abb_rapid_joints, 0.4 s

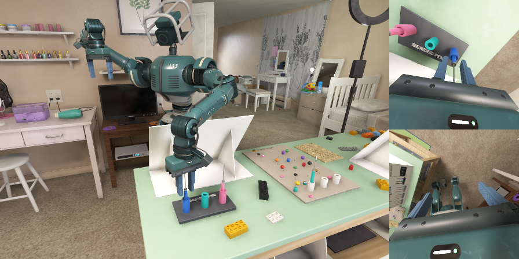R joints 138 43 -107 106 -53 97 -120, 377 -177 404, 0 0 -100, 0 -100 0, 110. L joints 87 39 -104 47 99 -77 -111, 595 395 99, 1 0 -100, 88 -47 0, 30. Torso joints 396. Base. Camera 1072 675 504, -83 -43 -35, -46 89 -1
T_ROB_R: MoveAbsJ [137.7,43.1,-107.3,106.3,-52.9,96.8,-119.8], vmax, fine, tool0;
T_ROB_R: g_MoveTo 110.0;
T_ROB_L: MoveAbsJ [86.8,39.5,-103.5,47.4,98.7,-76.6,-111.1], vmax, fine, tool0;
T_ROB_L: g_MoveTo 29.8;
Set_torso [395.9];
Set_base [0.0,0.0,0.0];

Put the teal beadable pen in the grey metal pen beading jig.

T_ROB_R: MoveAbsJ [137.7,43.1,-107.3,106.4,-52.9,96.8,-119.8], vmax, fine, tool0;
T_ROB_L: MoveAbsJ [92.5,40.8,-104.9,50.1,99.9,-80.8,-110.0], vmax, fine, tool0;
